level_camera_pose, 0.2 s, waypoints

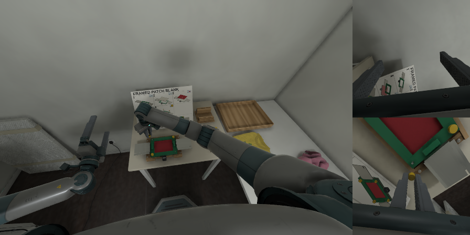R -183 697 418, -9 99 8, -68 0 -74, 15. L -385 507 352, -15 0 99, 0 -100 0, 128. Base. Head -8 51. Camera 858, 0 78 63, 100 0 0
R454674355491599508432500426015 L404627338485500599500400500128 B500500500 E500500

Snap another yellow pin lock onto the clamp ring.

R455674354490599506448500414000
